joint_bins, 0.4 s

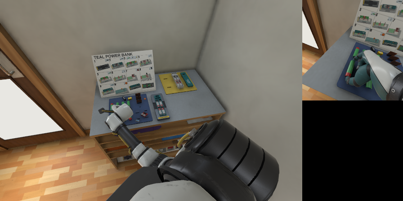R joints 10 -2 89 -7 -56 43, 540 -214 846, 22 33 -92, 83 -55 0, 37, tips 15 15 124, 15 90 126, 6 44 72, -10 40 64, -21 39 58. Torso joints 422. Base. Head -46 48. Camera 49 -59 1523, 46 -48 -75, -71 -70 0

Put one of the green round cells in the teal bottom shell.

128 130 140 131 115 126 59 128 129 127 128 128 128 128 128 125 128 128 125 128 129 127 128 128 128 128 128 128
